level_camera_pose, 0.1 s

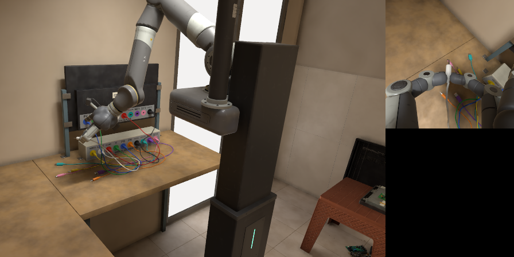R -416 476 1144, -71 71 2, -6 -8 99, 4, tips 0 -17 158, 30 123 158, 0 10 161, -30 126 156. Base. Camera 675, 3 33 94, 100 -8 0
R396619536429571502494492599004t500500500i500500500m500500500r500500500 B500500500

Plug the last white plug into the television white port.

R400616547430570508505493600000t500522485i500504496m500466473
